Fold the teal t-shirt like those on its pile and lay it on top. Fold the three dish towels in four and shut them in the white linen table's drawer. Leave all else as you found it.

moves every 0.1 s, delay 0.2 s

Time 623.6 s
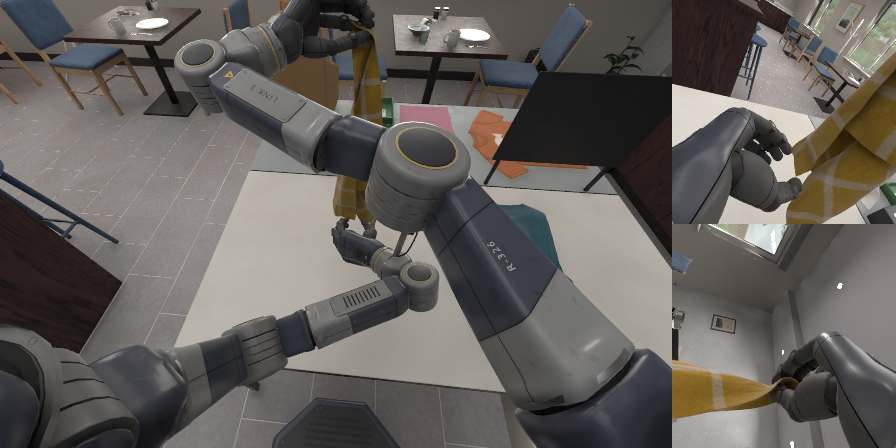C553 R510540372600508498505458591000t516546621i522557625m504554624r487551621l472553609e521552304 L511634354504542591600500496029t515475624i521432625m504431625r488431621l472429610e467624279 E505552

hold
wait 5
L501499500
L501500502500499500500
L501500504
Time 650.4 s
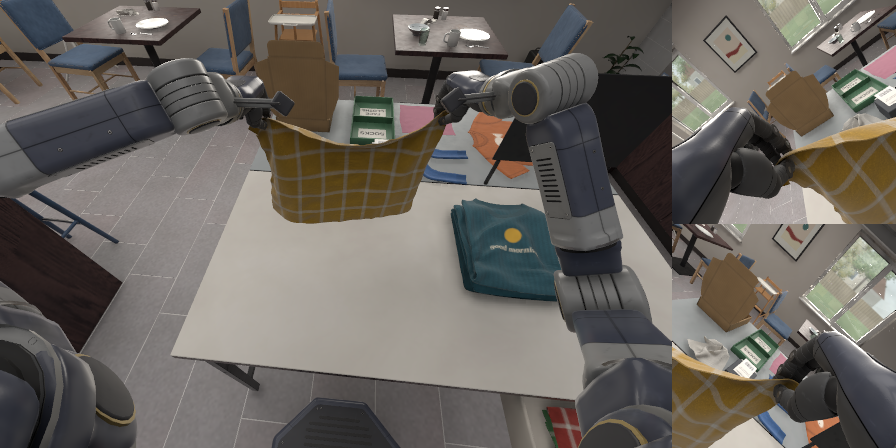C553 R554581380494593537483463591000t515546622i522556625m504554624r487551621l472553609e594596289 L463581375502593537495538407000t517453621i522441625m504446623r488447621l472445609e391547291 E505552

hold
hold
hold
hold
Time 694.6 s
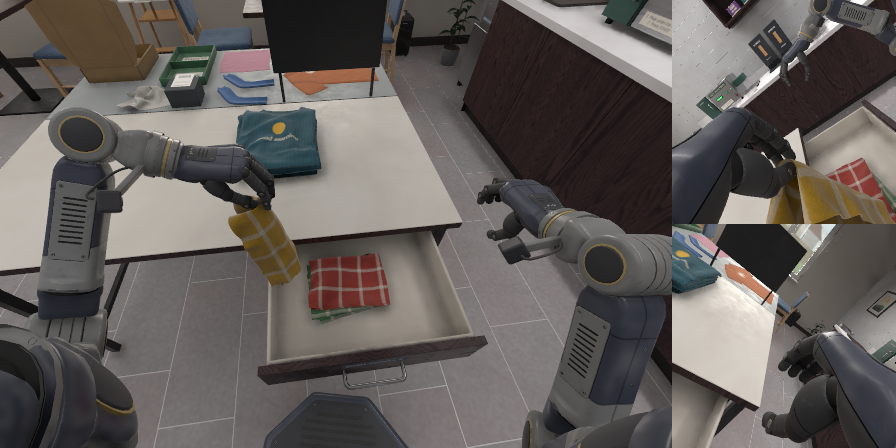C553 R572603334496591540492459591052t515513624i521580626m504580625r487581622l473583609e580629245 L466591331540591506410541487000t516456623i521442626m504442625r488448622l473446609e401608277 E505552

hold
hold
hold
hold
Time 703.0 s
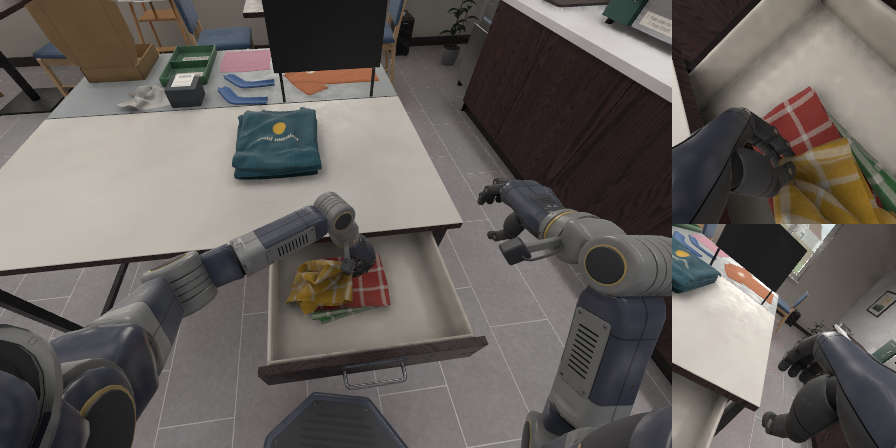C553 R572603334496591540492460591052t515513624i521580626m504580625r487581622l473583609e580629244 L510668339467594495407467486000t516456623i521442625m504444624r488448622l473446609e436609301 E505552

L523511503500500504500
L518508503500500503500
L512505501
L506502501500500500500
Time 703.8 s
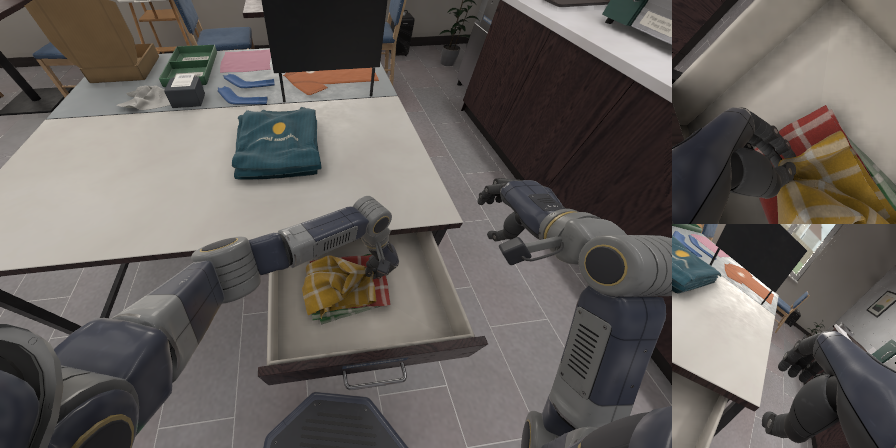C553 R572603334496591540492459591052t515513624i521580626m504580625r487581622l473583609e580629244 L523674341460591494410459487000t516456623i521442625m504444624r488448622l473446609e454604306 E505552

hold
L498500499
hold
hold
hold
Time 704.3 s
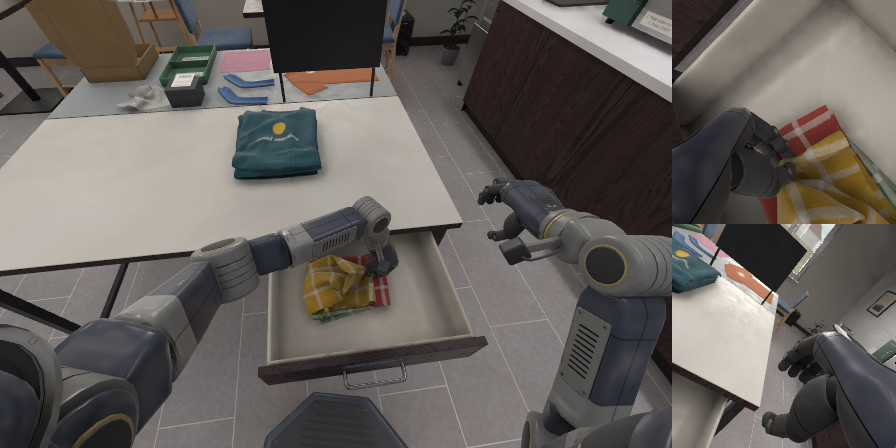C553 R572603334496591540492460591052t515513624i521580626m504580625r487581622l473583609e580629244 L523675341460591494410459487000t516456623i521442625m504444624r488448622l473446609e454605305 E505552

L502499499
L504500499
L507501499
L510501499
L511501499
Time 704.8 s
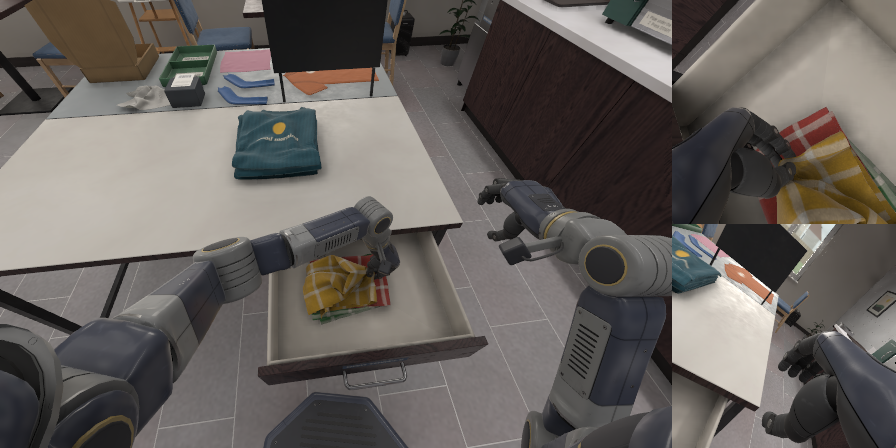C553 R572603334496591540492460591052t515513624i521580626m504580625r487581622l473583609e580629244 L525675341460591494410459487000t516456623i521442625m504444624r488448622l473446609e455604305 E505552

L510502499
L508501499
L506500499
hold
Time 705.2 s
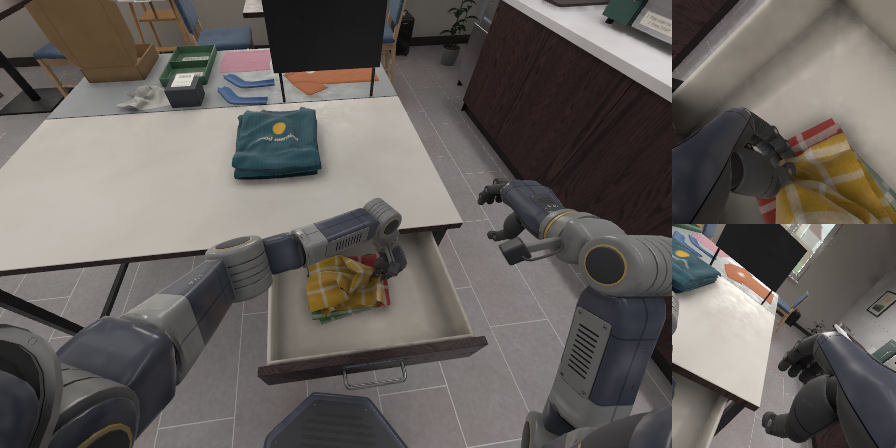C553 R572603334496591540492460591052t515513624i521580626m504580625r487581622l473583609e580629244 L529676341460591494410459487000t516456623i521442625m504444624r488448622l473446609e460603306 E505552

hold
hold
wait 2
L499499500500500499500t501488495i499509496m501503499r500498500l500498500
L499499500501500497500t500499499i499503498m501499500r500495500l500495500
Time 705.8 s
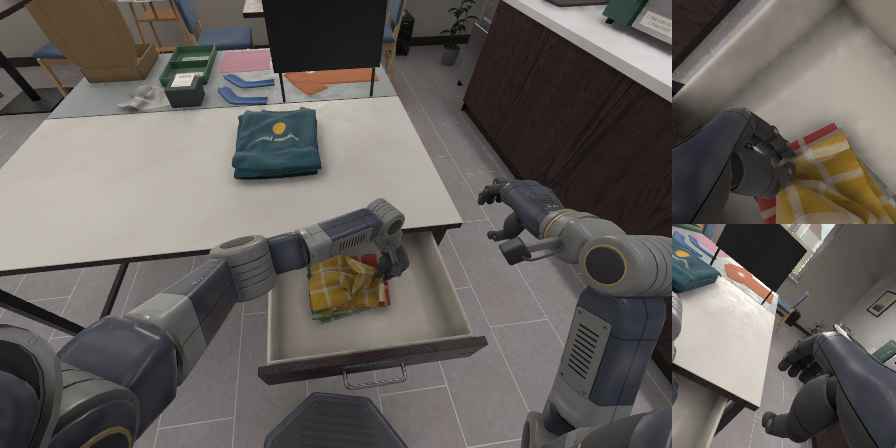C553 R572603334496591540492460591052t515513624i521580626m504580625r487581622l473583609e580629244 L531676341460591494410459487000t516456623i521442625m504444624r488448622l473446609e462603305 E505552

L499499499501500496500t499509501i500498500m500496501r500492500l500492500
L499498499500500497500t499514502i500494500m500492501r500492500
L500498499500500497500i500495501m500494501r500494500l500494500
L500498499501500497500t500511501i500491500m500492500r500491500l500492500
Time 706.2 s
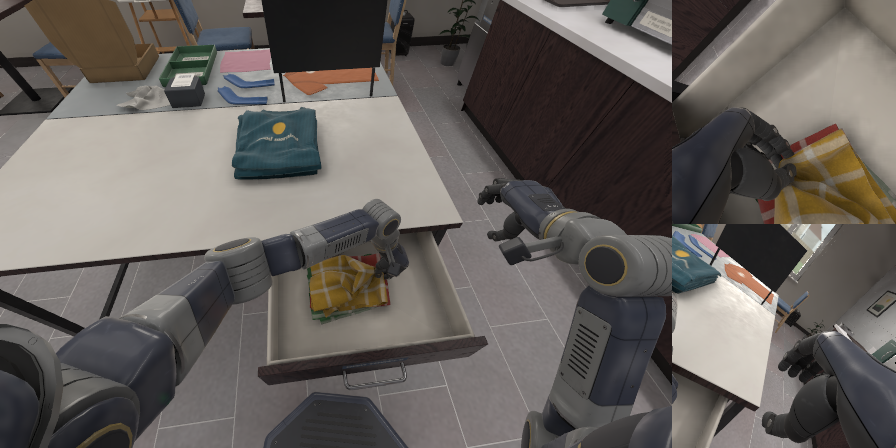C553 R572603334496591540492460591052t515513624i521580626m504580625r487581622l473583609e580629244 L531676341463593495408463486004t515461623i521442625m504442625r488442622l473440609e459604305 E505552

L500498499501500496500t500504500i500497500m500497500r500495500l500494500
L502497500501500496500t500507500i500493500m500493500r500492500l500491500
L504496500501500495500t500503500i500497500m500497500r500497500l500496500
L511491500501500494500t500506500i500494500m500494500r500493500l500493500e499498502
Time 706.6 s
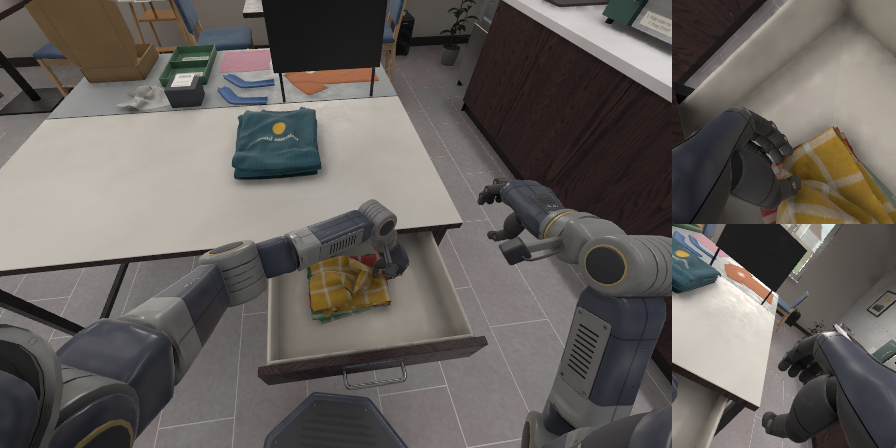C553 R572603334496591540492460591052t515513624i521580626m504580625r487581622l473583609e580629244 L531675341468595496406468486023t515472624i521434625m504434625r488434622l473432609e457605304 E505552

L516487500501500493500t500503500i500497500m500497500r500497500l500497500
L512484499501500494500t500505500i500496500m500496500r500495500l500496500
L506483498501499494500t500503500r500498500
L501483498501498494500i500498500m500498500l500498500
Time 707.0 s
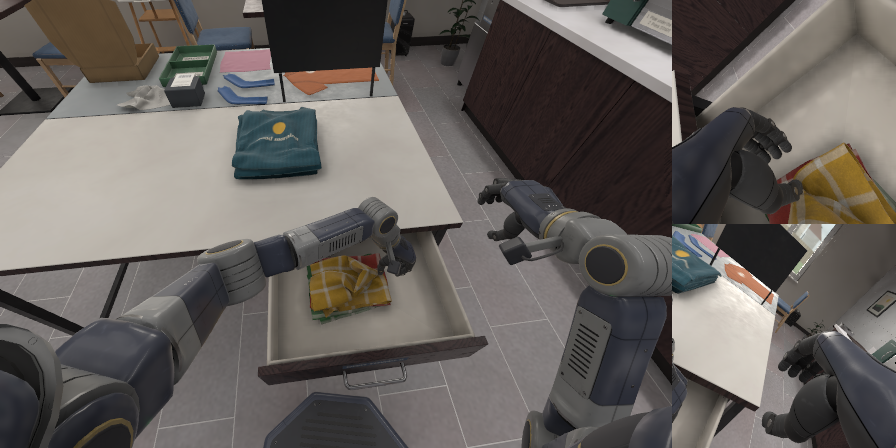C553 R572603334496591540492460591052t515513624i521580626m504580625r487581622l473583609e580629244 L537671342477597497404477486035t515478624i521428625m504428625r488427622l472426609e456605305 E505552

L499483498500498495500
L498482497500499496500
L498481497501499496500
L498481497501499496500
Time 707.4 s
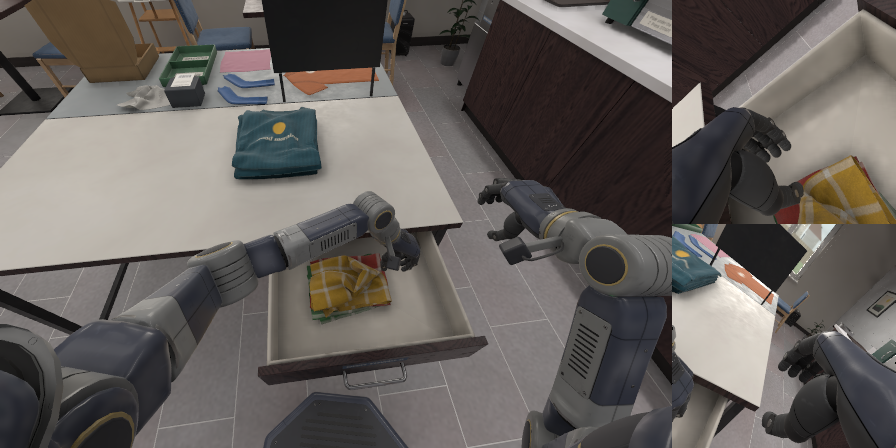C553 R572603334496591540492459591052t515513624i521580626m504580625r487581622l473583609e580629244 L538664341485599497403485483039t515480624i521426625m504426625r488426622l472424609e453606304 E505552

L498480496501498495500
L498478496501498495500e489499501
L497477497501499496500
L497476497501499496500
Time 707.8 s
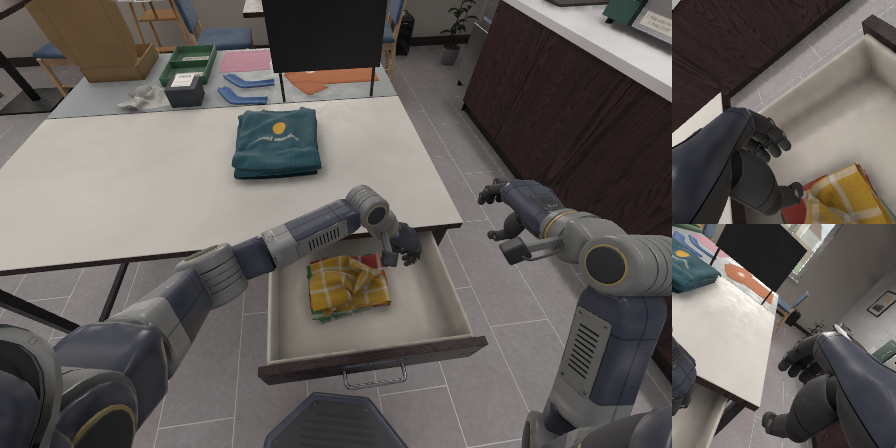C553 R572603334496591540492460591052t515513624i521580626m504580625r487581622l473583609e580629244 L538655340492600499402492481039t515480624i521426625m504426625r488426622l472423609e448607304 E505552

L497477496500498496500
L498480496500499497500
L498485498500499497500
L498492498
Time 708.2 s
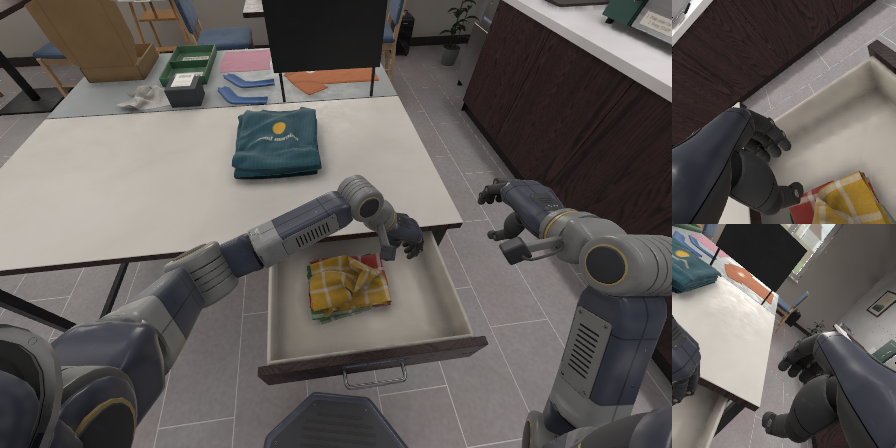C553 R572603334496591540492460591052t515513624i521580626m504580625r487581622l473583609e580629245 L537645339498600500402498479039t515480624i521426625m504426625r488426622l472423609e444607304 E505552

hold
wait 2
L500499499
L501500498501501499500e498498502
L504500496502503496500e495498501
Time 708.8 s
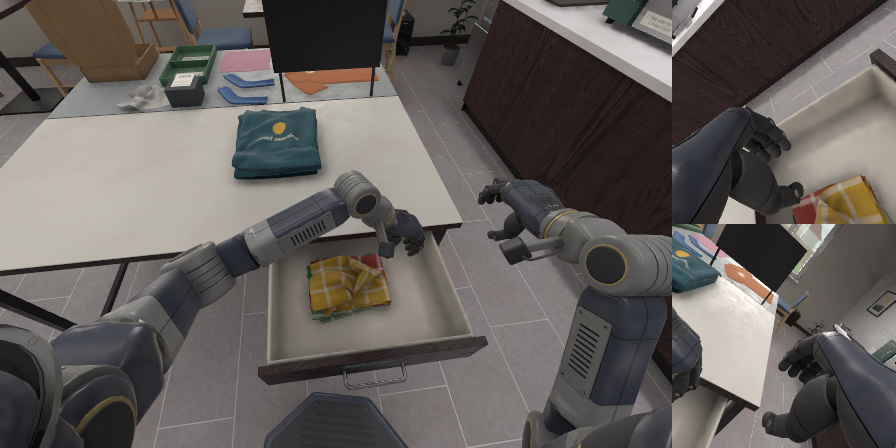C553 R572603334496591540492460591052t515513624i521580626m504580625r487581622l473583609e580629245 L537642338500600500402500478039t515480624i521426625m504426625r488426622l472423609e442607304 E505552

L507500493502505493500e493499499
L509501489502506491500e491500499
L510502486503507488500e487500498
L511501484503507486500e485500497
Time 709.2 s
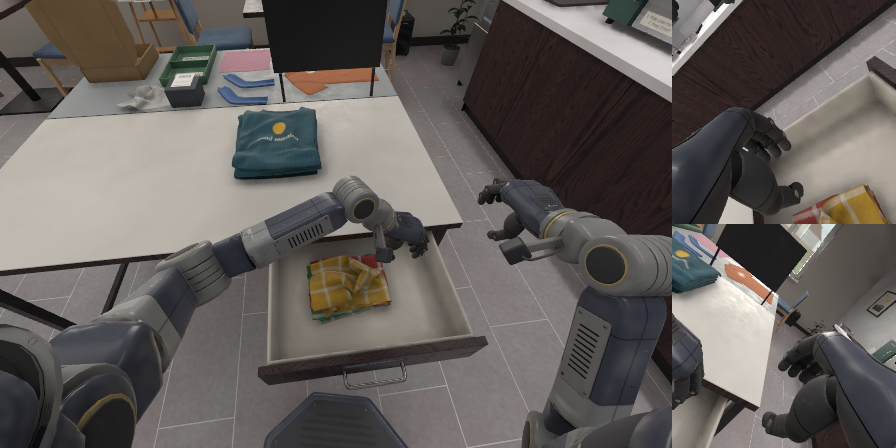C553 R572603334496591540492459591052t515513624i521580626m504580625r487581622l473583609e580629244 L540643336507600502402507483039t515480624i521426625m504426625r488426622l472423609e440606304 E505552

L511501482503505484500e484499497
L510501481503504483500e482499496
L507500481503502482500e481499495
L503499483502499482500e480500494
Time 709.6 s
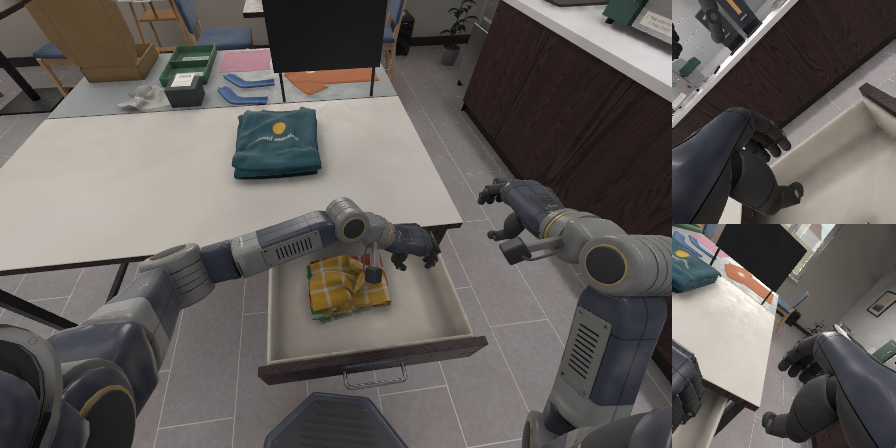C553 R572603334496591540492460591052t515513624i521580626m504580625r487581622l473583609e580629244 L546643330529596505405529493039t515480624i521426625m504426625r488426622l472423609e434606303 E505552

L499500486501495483500e480500493
L494502489501491484500e481499492
L489504493501488486500e481499491
L484506497500486490500e483500491
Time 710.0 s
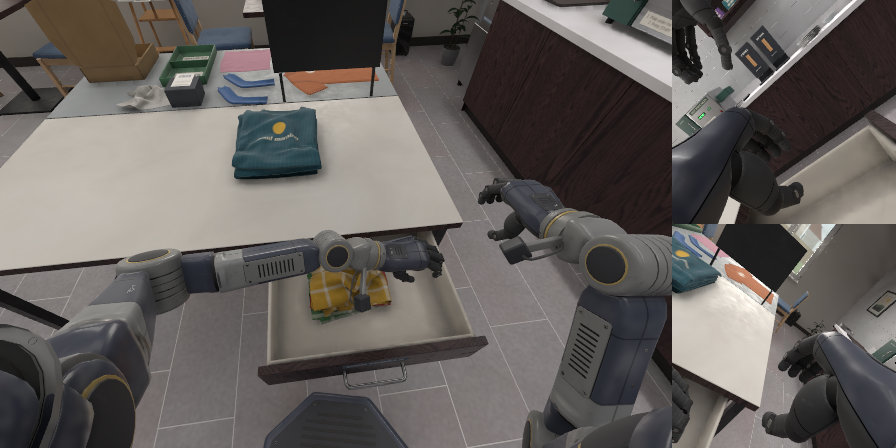C553 R572602334496591540492460591052t515513624i521580626m504580625r487581622l473583609e580629245 L548643323553584510416553491039t515480624i521426625m504426625r488426622l472423609e425605300 E505552

L481510500499485493500e484501490
L477513502499483495500e486501490
L475514502499483498500e487500492
L474516502499484501500e489499493
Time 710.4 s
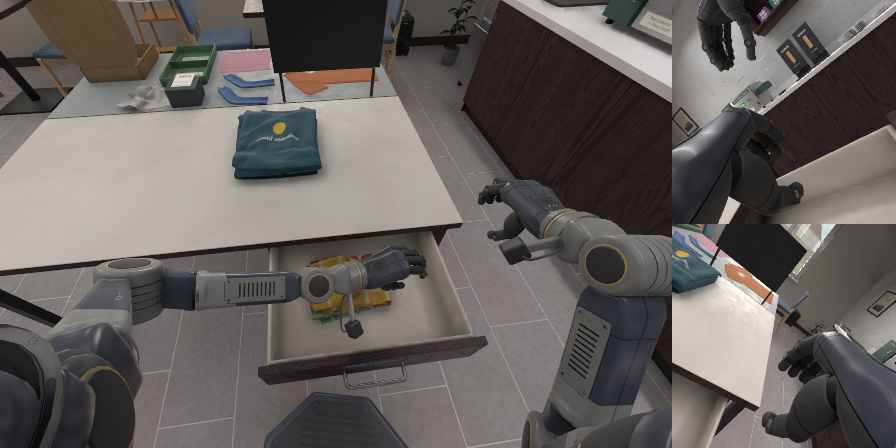C553 R572603334496591540492460591052t515513624i521580626m504580625r487581622l473583609e580629245 L541647323560576523428565474039t515480624i521426625m504426625r488426622l472423609e417605296 E505552

L475516501499487502500e491499494
L478514501499489503500e493499496
L483511500499491503500e495499498
L489507499499495502500
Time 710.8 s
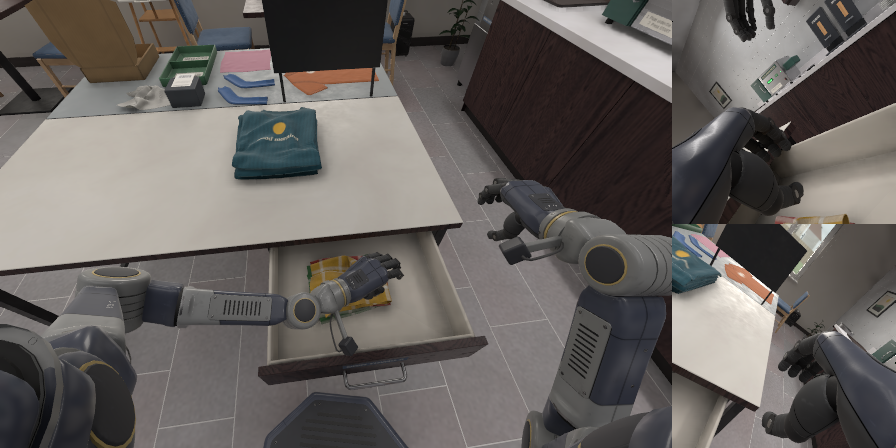C553 R572603334496591540492460591052t515513624i521580626m504580625r487581622l473583609e580629245 L530654324553577535436564457039t515480624i521426625m504426625r488426622l472423609e412605292 E505552

L495503499500498501500
hold
hold
hold
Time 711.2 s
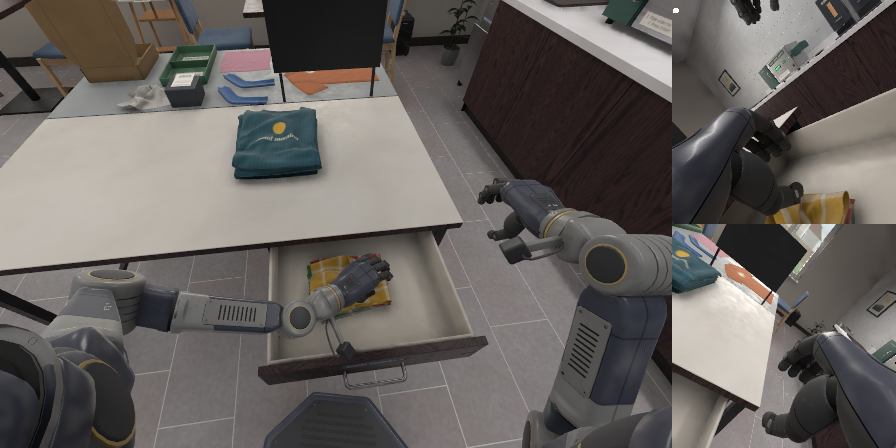C553 R572602334496591540492460591052t515513624i521580626m504580625r487581622l473583609e580629245 L526657325549579538438562452039t515480624i521426625m504426625r488426622l472423609e410605291 E505552

hold
L500500500
hold
hold
L500499499t500501500r500499500
Lt500503500i500497500m500497500r500497500l500497500
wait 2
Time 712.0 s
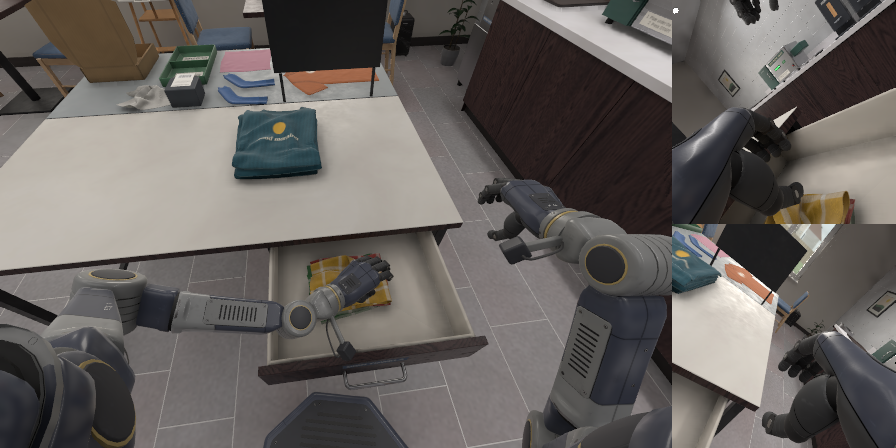C553 R572602334496591540492460591052t515513624i521580626m504580625r487581622l473583609e580629245 L526657325549579537438562452040t515481624i521426625m504426625r488425622l472423609e411605291 E505552

hold
L500500500t500506500i500494500m500494500r500494500l500495500
Lt500501500i500498500m500498500r500498500l500497500
L500501499t500508500i500492500m500493500r500492500l500492500
L500502499t501505500i500497500m500496500r500496500l500493500
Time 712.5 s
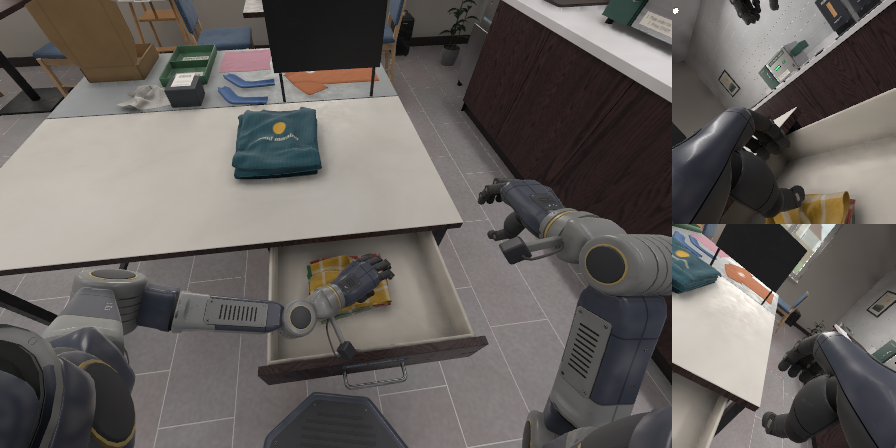C553 R572602334496591540492460591052t515513624i521580626m504580625r487581622l473583609e580629245 L526657325549579538438562452047t515484624i521422625m504422625r488422622l472419609e411605291 E505552

L501503500t501509500i500492500m500492500r500492500l500493499
L501503500t500508500i500494500m500494500l500495498
L501503500t500507500i500493500m500493500r500493500
L501504501t500509500i500491500m500493500r500493500l500495498
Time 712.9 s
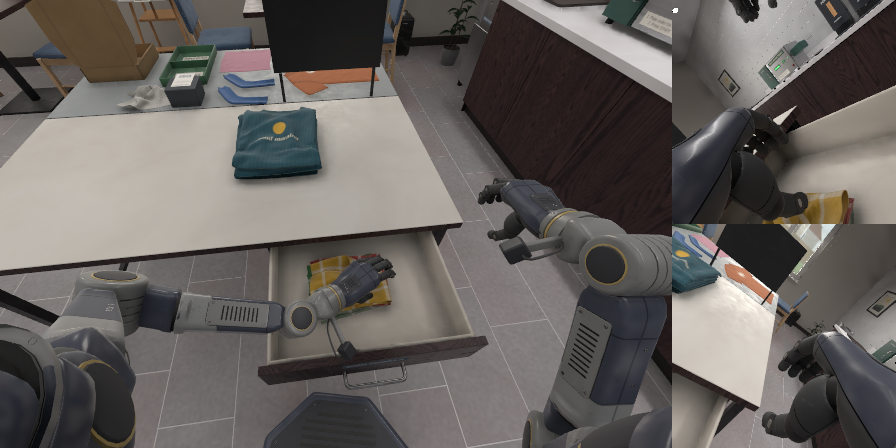C553 R572602334496591540492460591052t515513624i521580626m504580625r487581622l473583609e580629245 L526658325549579538438562452064t515493624i521414625m504413625r487413622l472410609e411606291 E505552

L501506501m500493500r500492500l500493497
L501508501t500508500i500495501m500496500r500494500
L502511502t500506500i500494500m500492500r500492500l500493497
L503514503m500497500r500497500l499495498
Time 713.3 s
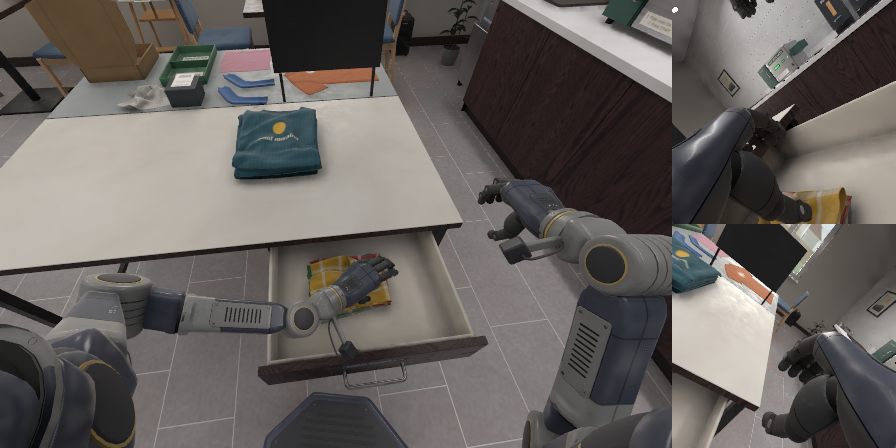C553 R572602334496591540492460591052t515513624i521580626m504580625r487581622l473583609e580629245 L527660326549579537438562452083t515503625i521404626m504405625r487404622l473406607e412607290 E505552

L503514504t500503499i500495499m500493500r500494500l499493497
L502513505
L502510507
L502506510l500498499
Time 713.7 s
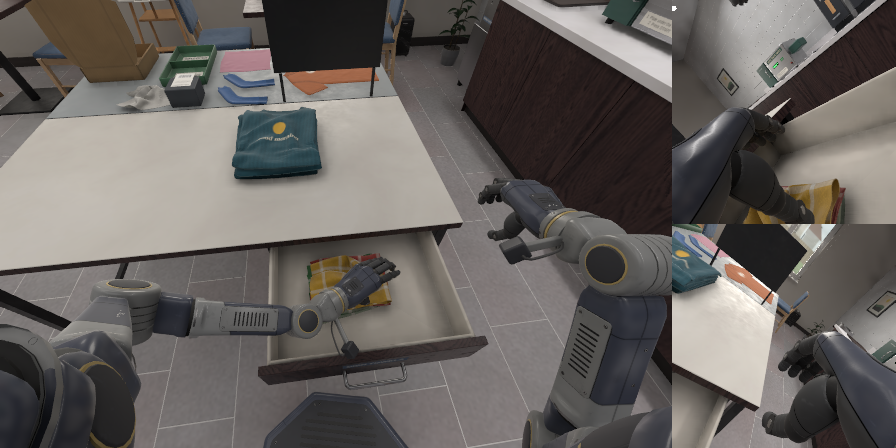C553 R572602334496591540492460591052t515513624i521580626m504580625r487581622l473583609e580629245 L528666328549579537438562452096t515508624i521397625m504398626r487397622l472400605e415610289 E505552

L501503512t500501500
L501502514
L501501515e506496509
L501500514e506495509
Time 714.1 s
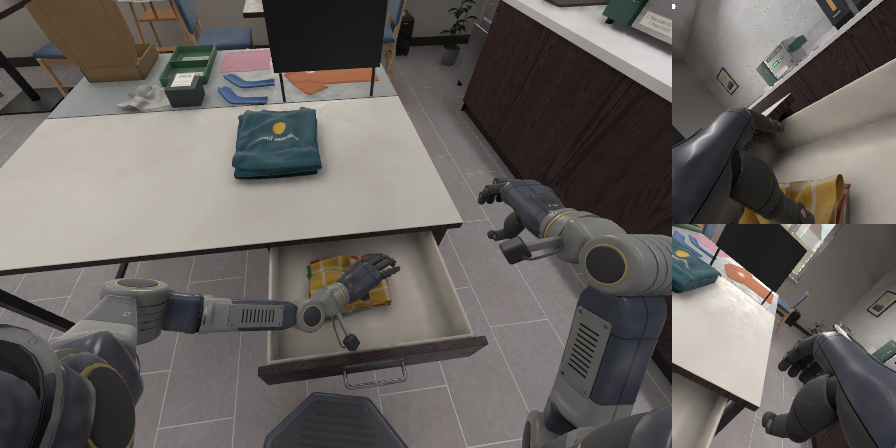C553 R572602334496591540492460591052t515513624i521580626m504580625r487581622l473583609e580629245 L529669333549579537437562452096t515510624i521396625m504396626r487395622l472398604e418611290 E505552

L501499514
L501498513
L500498511
L500498509
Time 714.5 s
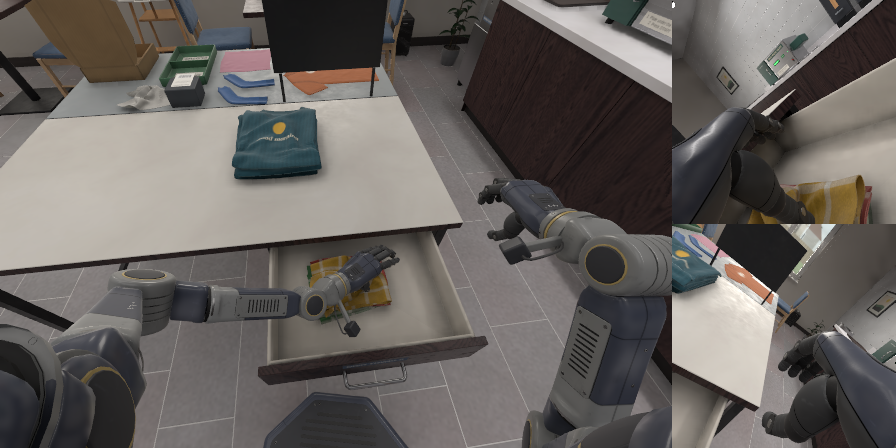C553 R572603334496591540492460591052t515513624i521580626m504580625r487581622l473583609e580629245 L529670339549579537438562452096t515510624i521396625m504396626r487395622l472398603e420610293 E505552

L500499505
L500499501
hold
hold
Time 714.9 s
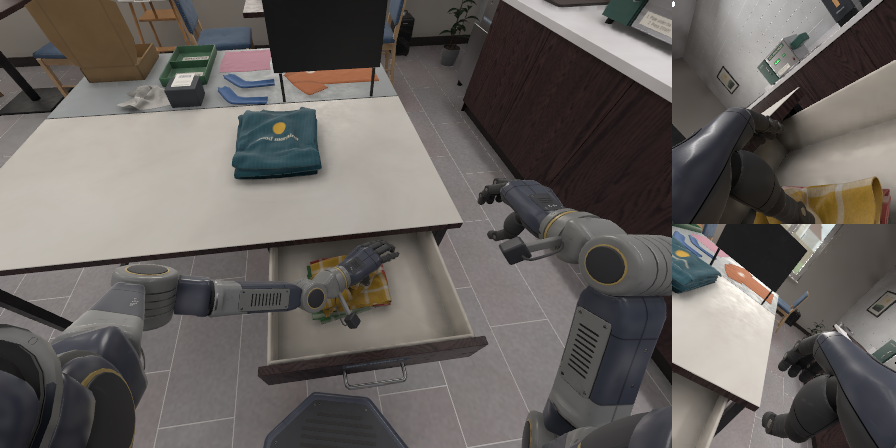C553 R572603334496591540492460591052t515513624i521580626m504580625r487581622l473583609e580629245 L530669343549579537437562452096t515510624i521396625m504396626r487395622l472398603e421609295 E505552

hold
L499496496
L498493493500501500500t500499500i500501500m500501499r500501499
L496490490
L495487488500502499500m500501500r500501500e489494499
L493487489e489493500
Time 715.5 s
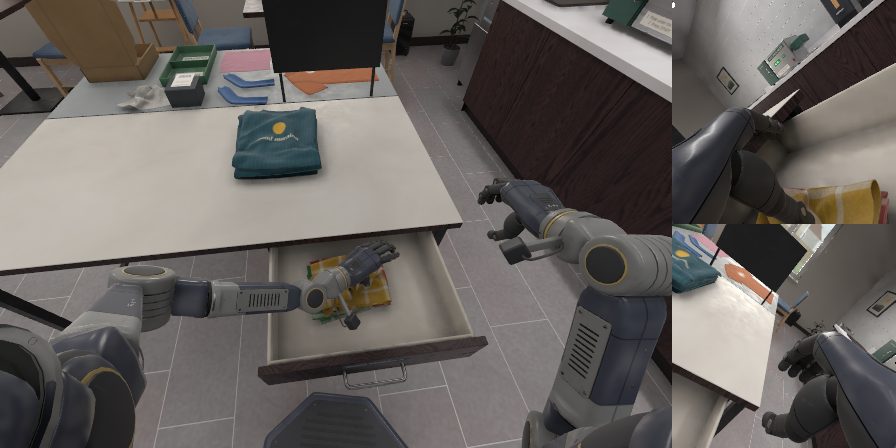C553 R572603334496591540492460591052t515513624i521580626m504580625r487581622l473583609e580629245 L529668341549579537437562452096t515510624i521397625m504396625r487396622l472398603e420608294 E505552

L492488491501502500500l500501500
L492490493501502500500
L491491495500502499500t500499501i500501501m500501500r500501500l500501500
L489492496500503499500
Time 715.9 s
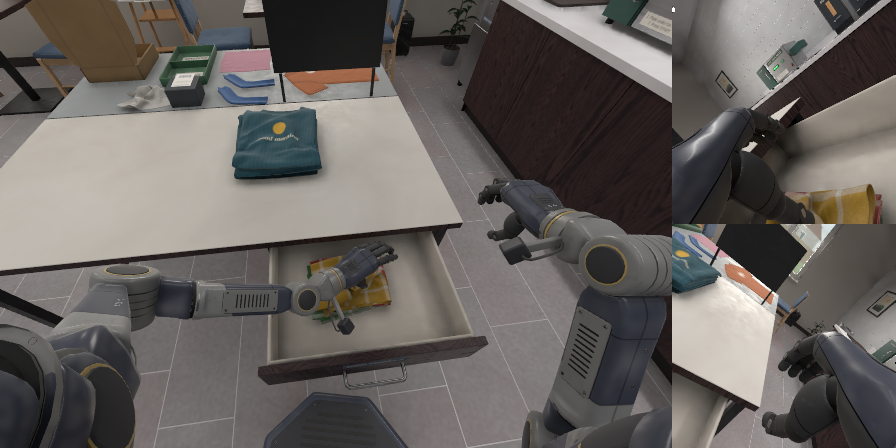C553 R572603334496591540492459591052t515513624i521580626m504580625r487581622l473583609e580629245 L527663337551578536436562454096t515509624i521397625m504397625r487397622l472398604e415606294 E505552

L487493498501503500500m500502500r500502500l500500501
L484493500501503500500t500498500i500501500
L482494502500504499500t500499500m501500500l500501501
L483495503500504499500t500495501i500503501m500501500
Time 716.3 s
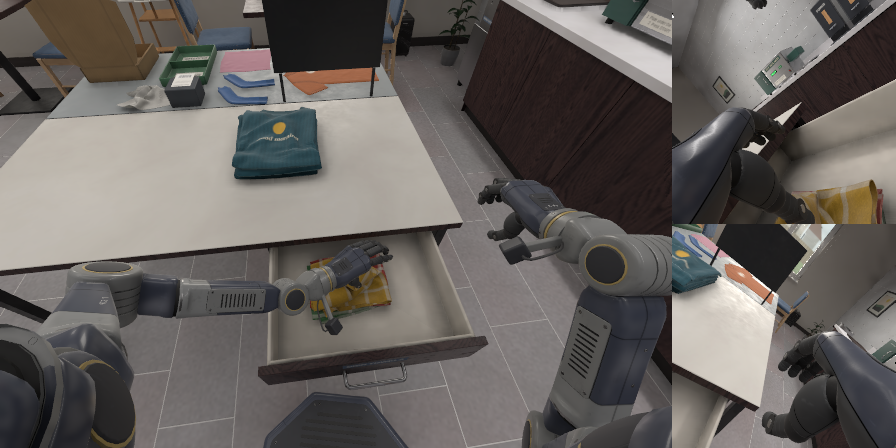C553 R572603334496591540492460591052t515513624i521580626m504580625r487581622l473583609e580629245 L522659336552578535435563457095t515508624i521398625m504398625r487398622l472399604e409602293 E505552

L486496504500503499500t500499500i499500500r500501500
L492499505500504499500t500495501i500503500m500502500
L497503507500504500500t500501499i500501499r500502500l500501501
L502508510500504500500
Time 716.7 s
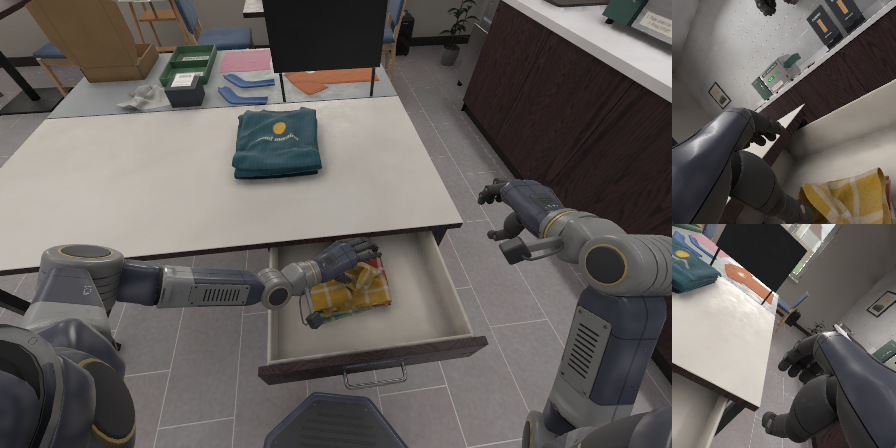C553 R572603334496591540492460591052t515513624i521580626m504580625r487581622l473583609e580629245 L515657337555577532434564461090t515505625i521400626m504399625r487399622l472400605e405594296 E505552

L505511511500504500500t500502499i500496498m500501500
L507511509500503500500i500496498
L507510506500502500500i500496498e513506505
L508509504i500496498e511510501
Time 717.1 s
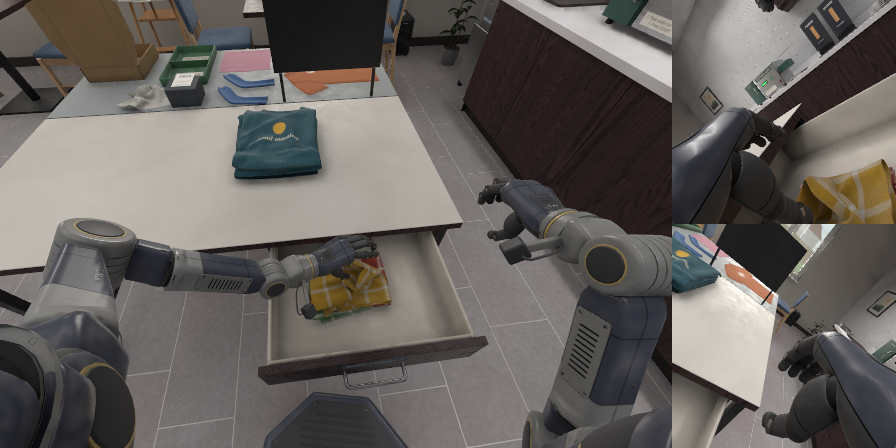C553 R572603334496591540492460591052t515513624i521580626m504580625r487581622l473583609e580629245 L515660341558577529432564465087t515505624i521405627m504401625r487401622l472401605e411589303 E505552

L510508504i500497498
L512508504i500496498
L513508503i500496498
L511505502i500496498
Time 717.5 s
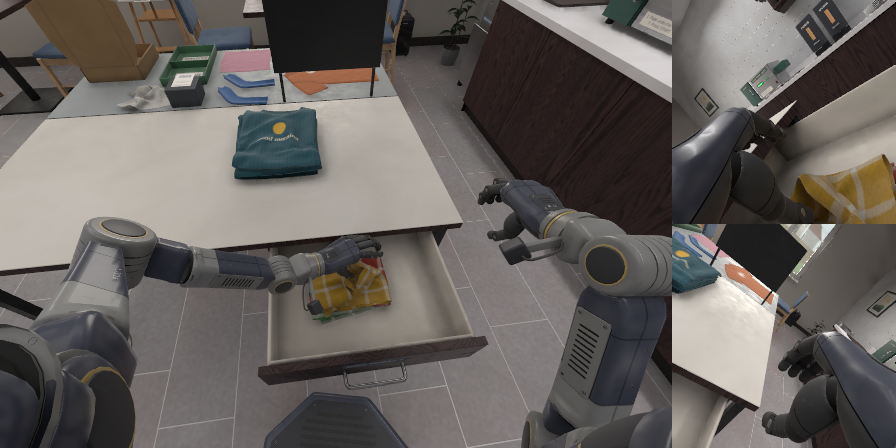C553 R572603334496591540492459591052t515513624i521580626m504580625r487581622l473583609e580629244 L519665344558577527431564467087t515505624i521405627m504401625r487401622l472401605e416592305 E505552

L508503501i501496498
L504502500i501496498
L501500499i501496498
Li500496498
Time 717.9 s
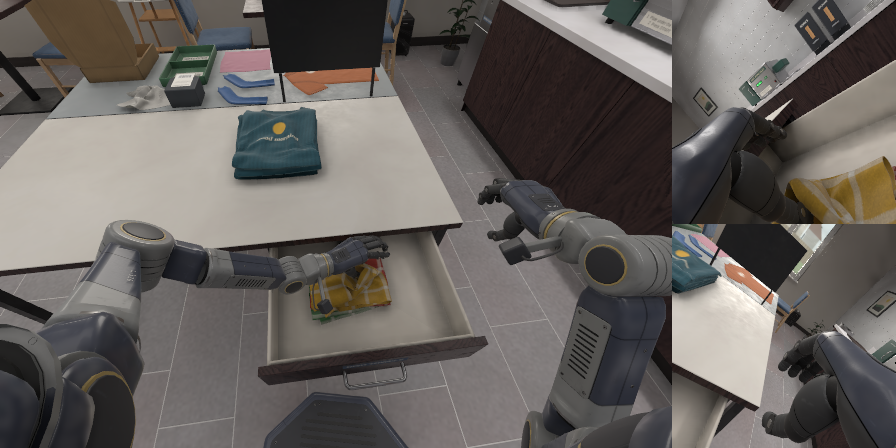C553 R572603334496591540492460591052t515513624i521580626m504580625r487581622l473583609e580629244 L524668345558577527431564466087t515505624i520406627m504401625r487401622l472401605e421595306 E505552

Li500496498
Li500496498
L496496498i500496498
L492493497i500496498
L488491495i500496498
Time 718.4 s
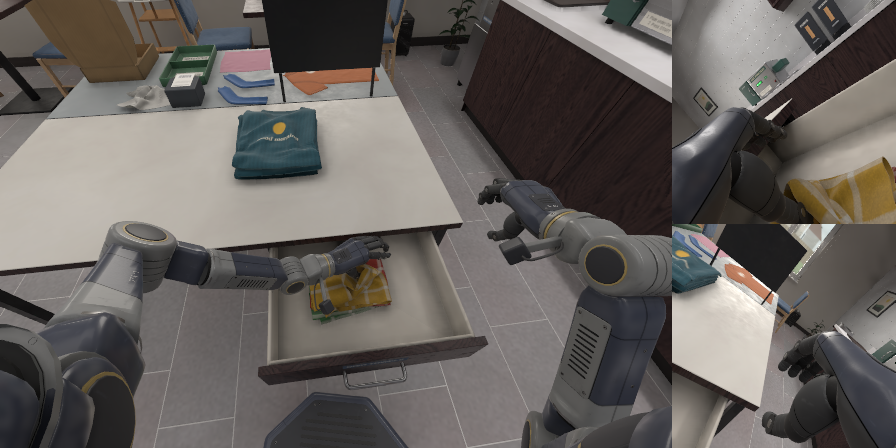C553 R572603334496591540492460591052t515513624i521580626m504580625r487581622l473583609e580629244 L525668345558577528431564466087t515505624i521406627m504401625r487401622l472401605e421595306 E505552

L485489494t500499500i500494498m500501500r500501500l500501500
L483487493
L483487493t500495500i500499498m500505500r500505500l500501501
L484488492t500495500i500502498m500505500l500503502e485486498
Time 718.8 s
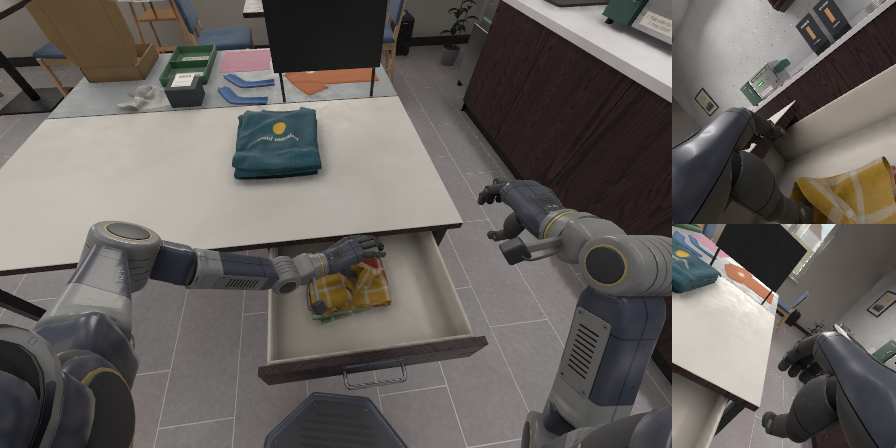C553 R572603334496591540492460591052t515513624i521580626m504580625r487581622l473583609e580629244 L520664343558577528431564466086t515505624i521406627m504401625r487401622l472401605e415593304 E505552

L484488492t500493500i500504498m500505500r500505500l500507503
L485487492t500493500i500506499m500505500r500505500l500507503
L485487491t500493500i500506500m500509500r500508500
L485487490t500494500m500505500r500505500l500507501
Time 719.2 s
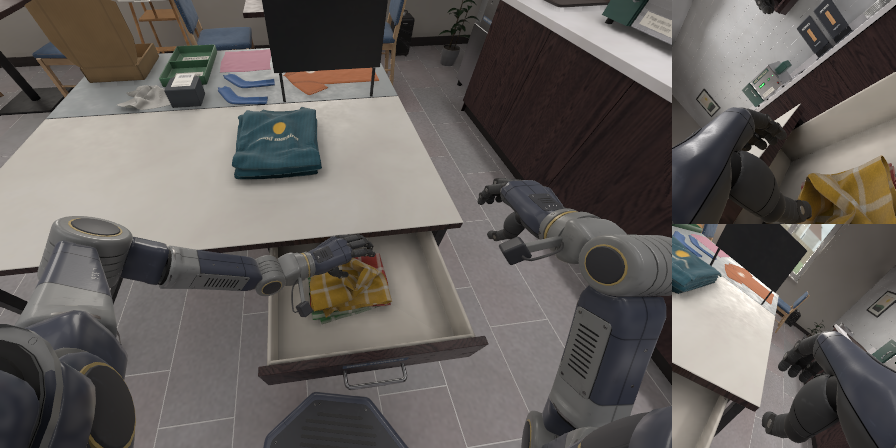C553 R572603334496591540492460591052t515513624i521580626m504580625r487581622l473583609e580629244 L513659340558577528431564466077t515499624i521408626m504407625r488406622l472405607e408587302 E505552

L485488491t500494500i500505500m500505500r500505500
L488490493t500495500i500504500m500505500r500505500l500505500e487492492
L492493494t500495500i500504500r500505500l500503500
L496496496t500498500i500501500m500501500r500504500
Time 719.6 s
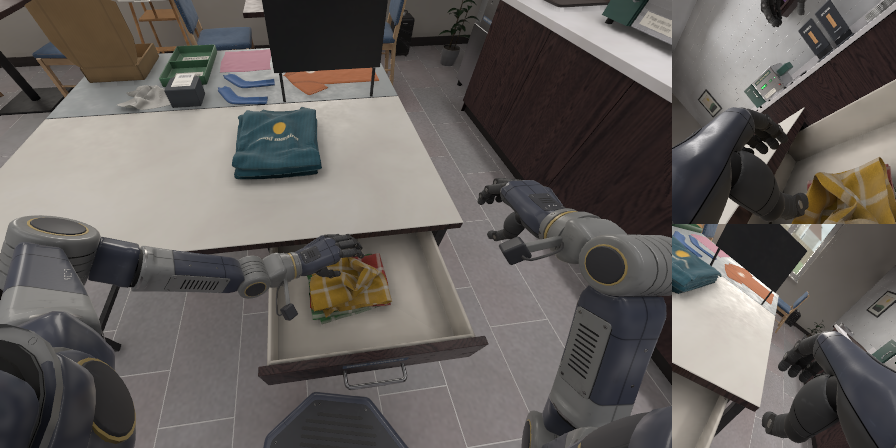C553 R572603334496591540492459591052t515513624i521580626m504580625r487581622l473583609e580629245 L506653337558577528431564466063t515491624i521414626m504414625r488413622l472414609e401583298 E505552

Lt500491500i500505500m500502500
Lt500498500i500501500m500501500
Lt500490499i500506499m500504499r500501500
Lt499503500i501500500m500501500
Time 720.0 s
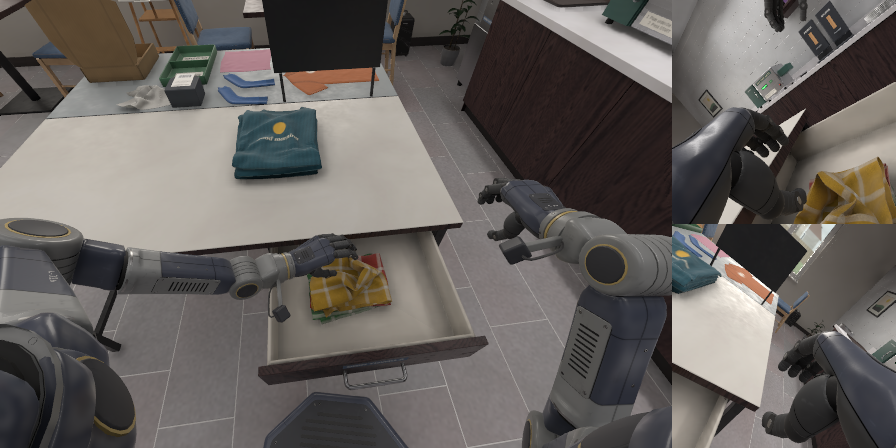C553 R572603334496591540492460591052t515513624i521580626m504580625r487581622l473583609e580629245 L504651335558577528431564466054t515486624i520418626m504418625r488418622l472417609e398581296 E505552

hold
L500499500500500502500
L501499502499499504500t500503500e497504495
L500499502497498505500
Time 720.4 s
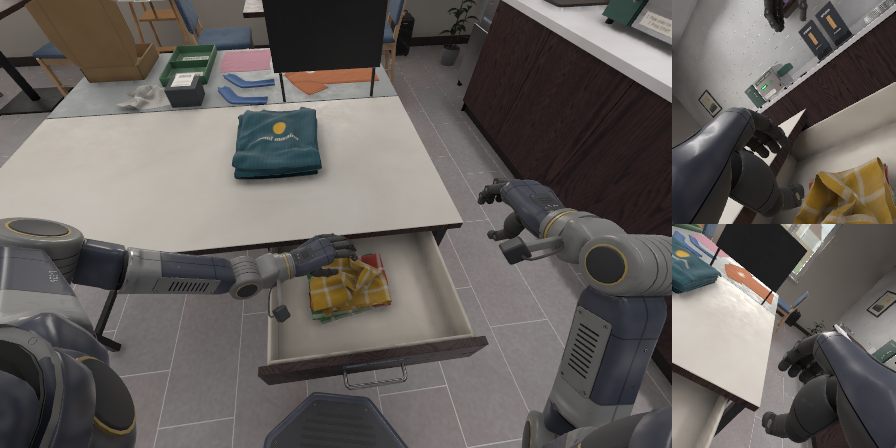C553 R572603334496591540492460591052t515513624i521580626m504580625r487581622l473583609e580629245 L504651335558577528431564466049t515484624i521420625m504420625r488419622l472417609e398581296 E505552

L499498502497497507500e494508490
L498497503496497508500e493511487
L496495502495498509500
L493493501495499509500
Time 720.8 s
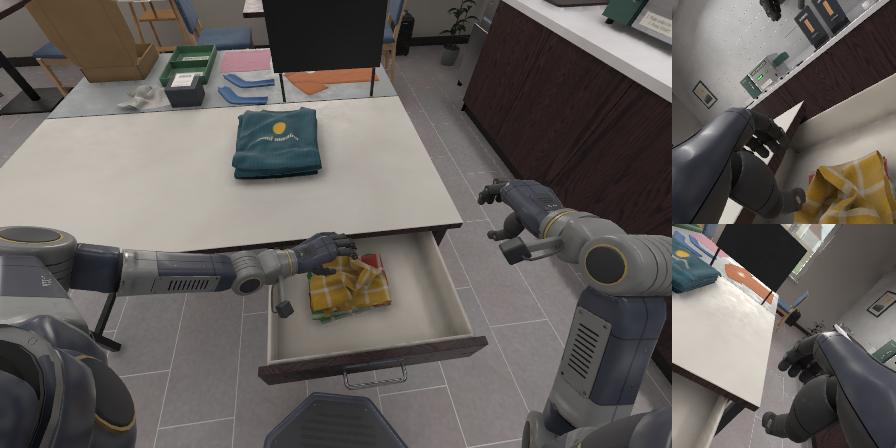C553 R572603334496591540492460591052t515513624i521580626m504580625r487581622l473583609e580629245 L503651337551582526427557462052t515487624i521420626m504420625r488419622l472417609e396583293 E505552

L491491499495500510500e494511484
L488489497495500510500e494512482
L485488496495501510500e495512482
L483488494495501510500e496511484
